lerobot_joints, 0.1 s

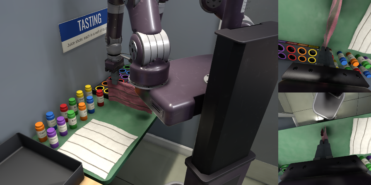R joints -51 45 10 116 0 9 15, 275 72 143, 0 0 -100, -58 81 0, 3. L joints -4 26 46 87 -1 20 39, 419 167 143, 1 0 -100, -57 82 0, 2. Torso joints 850. Base. Camera -496 519 706, 74 -39 -54, -46 -89 2
{"right_j1.pos": -50.6, "right_j2.pos": 44.6, "right_j3.pos": 10.3, "right_j4.pos": 116.4, "right_j5.pos": 0.0, "right_j6.pos": 8.6, "right_j7.pos": 15.1, "right_grip.pos": 3, "left_j1.pos": -3.8, "left_j2.pos": 26.3, "left_j3.pos": 46.5, "left_j4.pos": 87.2, "left_j5.pos": -0.5, "left_j6.pos": 19.6, "left_j7.pos": 39.3, "left_grip.pos": 2, "t1.pos": 850.0, "forward.pos": 0.0, "left.pos": 0.0, "turn_left.pos": 0.0}

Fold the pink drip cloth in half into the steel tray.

{"right_j1.pos": -47.7, "right_j2.pos": 41.8, "right_j3.pos": 9.6, "right_j4.pos": 117.9, "right_j5.pos": -0.2, "right_j6.pos": 10.7, "right_j7.pos": 12.4, "right_grip.pos": 6, "left_j1.pos": -5.3, "left_j2.pos": 25.6, "left_j3.pos": 44.4, "left_j4.pos": 86.5, "left_j5.pos": -0.4, "left_j6.pos": 23.2, "left_j7.pos": 40.7, "left_grip.pos": 0, "t1.pos": 850.0, "forward.pos": 0.1, "left.pos": -0.2, "turn_left.pos": 0.0}
